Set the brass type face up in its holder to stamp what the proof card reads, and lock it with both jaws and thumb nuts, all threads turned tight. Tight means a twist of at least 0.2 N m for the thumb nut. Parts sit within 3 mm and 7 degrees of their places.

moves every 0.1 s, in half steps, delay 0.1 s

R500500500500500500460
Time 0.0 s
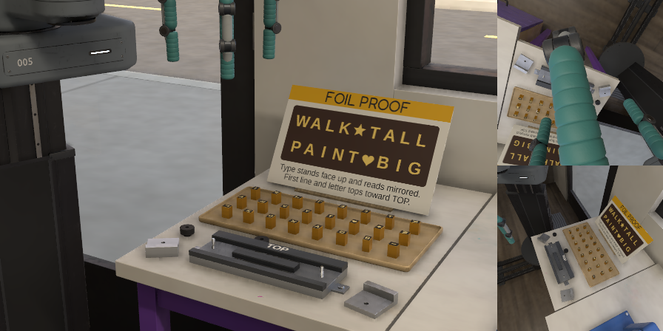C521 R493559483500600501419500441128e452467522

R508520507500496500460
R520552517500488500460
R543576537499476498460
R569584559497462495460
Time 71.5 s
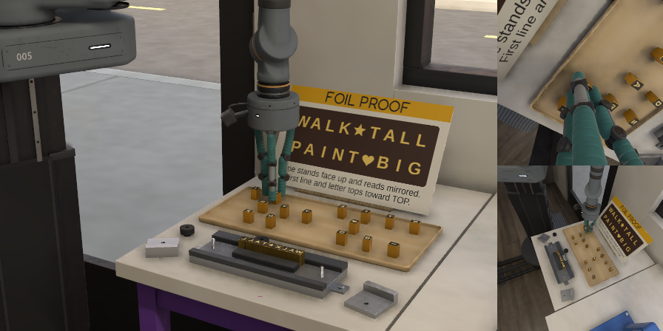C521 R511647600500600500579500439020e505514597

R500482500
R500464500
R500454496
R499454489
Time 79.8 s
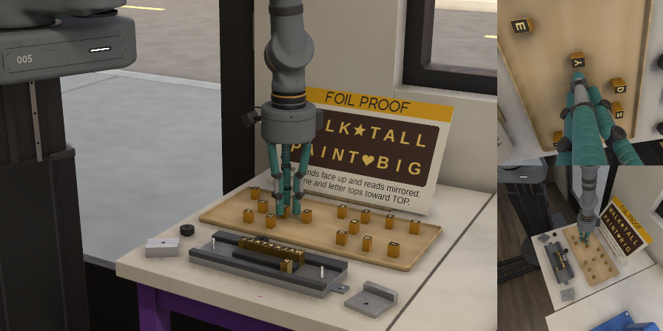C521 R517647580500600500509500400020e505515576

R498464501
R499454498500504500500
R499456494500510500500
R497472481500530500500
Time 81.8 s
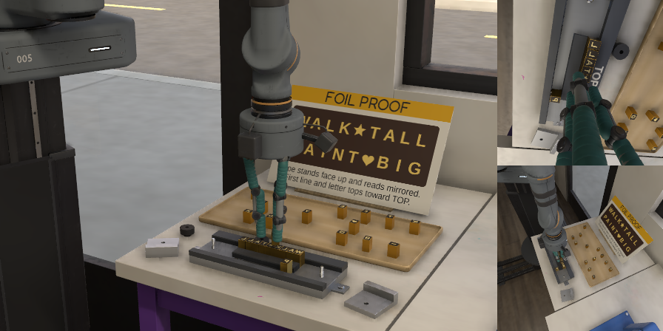C521 R509637530500600501465500594020e498505531

R498518470498542501500
R503520483498520501500
R506518495
R502510499
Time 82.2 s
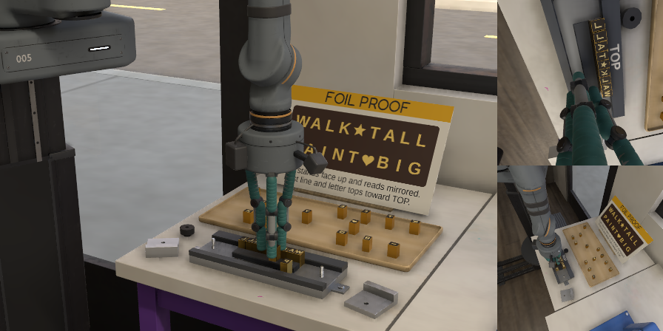C521 R508640522500600500501500600020e499508525

hold
R500498500500500500500
hold
hold
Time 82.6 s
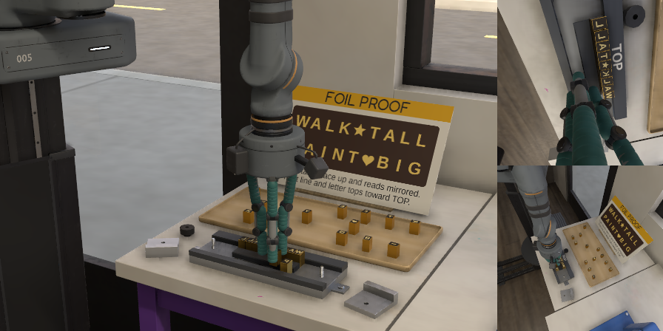C521 R508642522500600500501500600020e500509525

R500502500
R502504499
R505506497
R504508496
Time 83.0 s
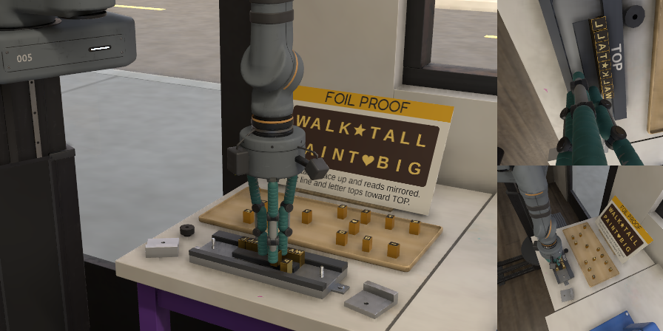C521 R509642522500600500501500600020e500509525

R504510496
R505510497
R504508498
R502506499
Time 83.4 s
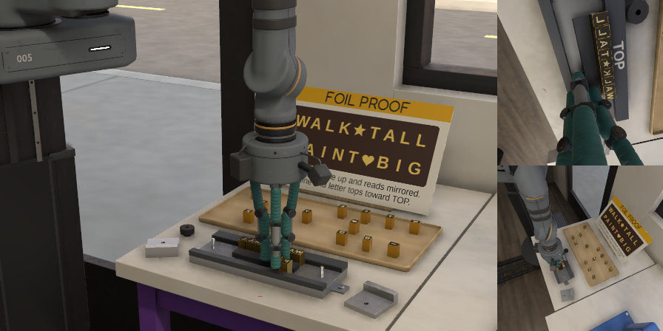C521 R510644522500600500501500600020e501511524

hold
hold
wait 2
R502500499500500500510
R502500499500500500506
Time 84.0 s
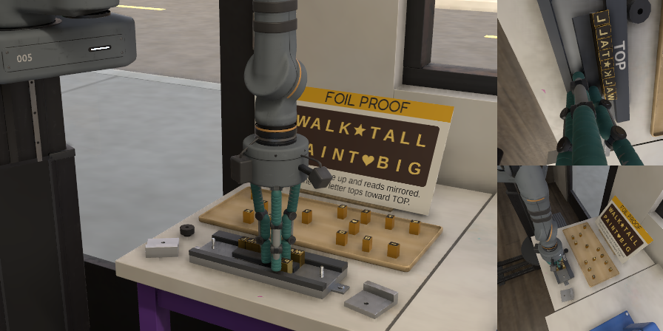C521 R510645521500600500501500600020e502512524

hold
hold
hold
hold
R500486500
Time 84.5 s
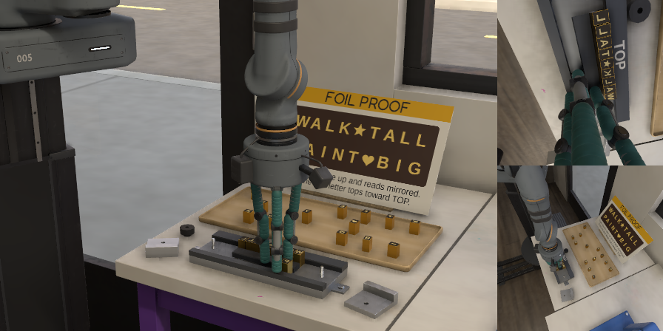C521 R510645521500600500501500600027e502512524

R500472500500500500504
R503474501499500498500
R509484505499498498500
R531492514499492498500
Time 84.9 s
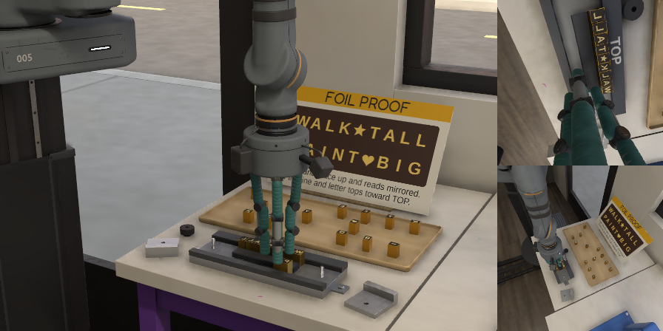C521 R511641521501600500501500600031e501508525

R555498522499486498500
R579502533499480498500
R597500539498476496500
R607498541498474496500
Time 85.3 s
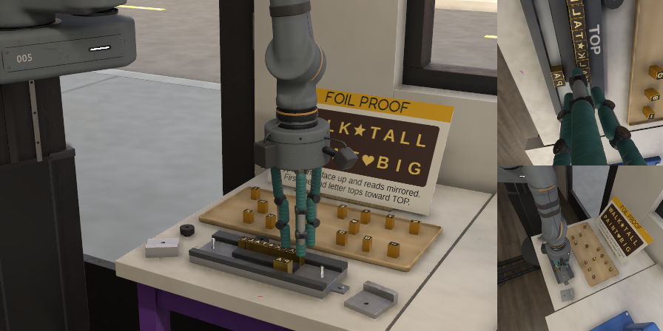C521 R522640526503600500491500600031e504509532

R610498542498472496500
R608500543496472497500
R605500542496474497500
R588504534499478498500
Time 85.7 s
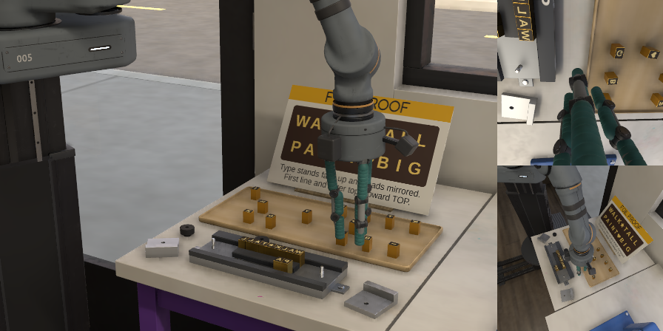C521 R545640535504600499470502595031e509517543

R568510524501484497500
R542514513500490496500
R521512505
R508508503
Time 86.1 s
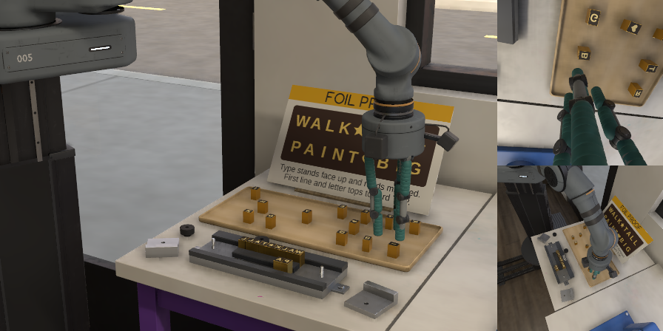C521 R560642541504600499458502591031e512530548

hold
hold
hold
hold
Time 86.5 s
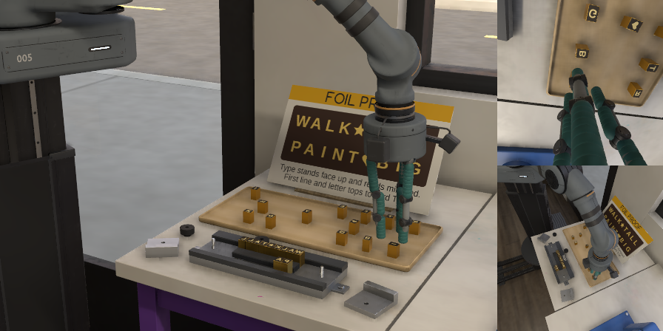C521 R561643541505600499458503591031e512532549

R504508498
R504516496
R504522498
R502522499500500500486
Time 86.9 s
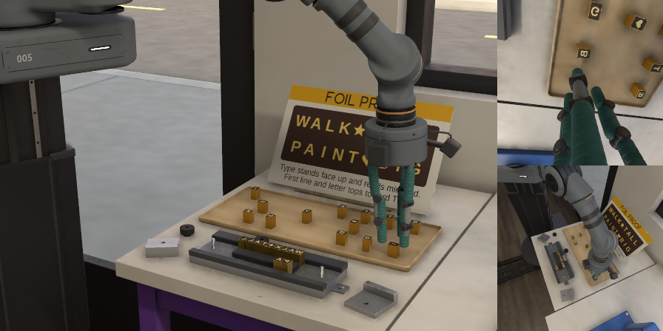C521 R562645541505600499458503591031e512534548

R501514502
R500506500
hold
hold
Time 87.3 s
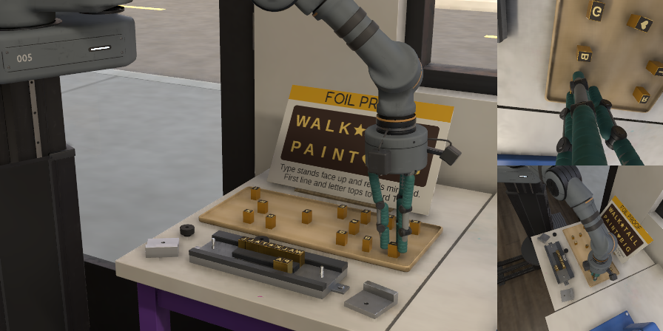C521 R562648541505600499458503591021e511538549

hold
R500484500500500500495
R500464500
R496450500501496502500
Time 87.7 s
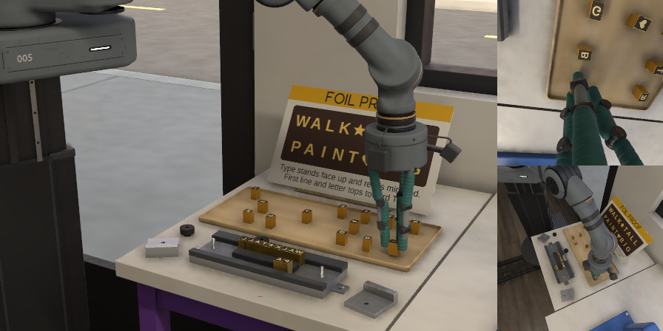C521 R562645541505600499458503591020e512536549

R487450497500490504500
R467468492501474506500
R443490484501456506500
R419500475501436506500
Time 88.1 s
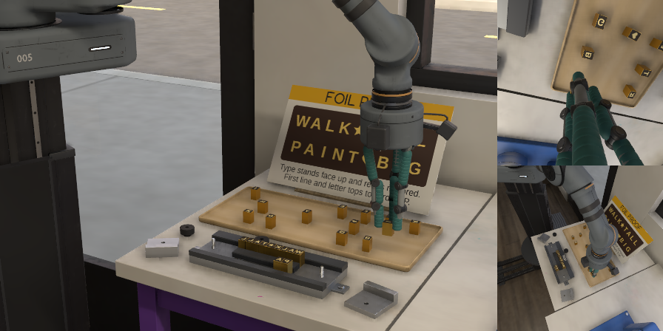C521 R557637540503600500445502583020e511525547

R399500472501420506500
R389500470501412506500
R387500471501410506500
R387502471502410504500
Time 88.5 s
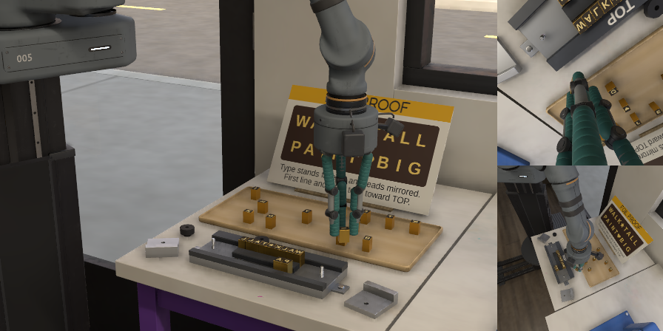C521 R535637533500600501407500536020e507513540

R389502470502412504500
R396502471502418504500
R407502475501426502500
R437510480501446502500
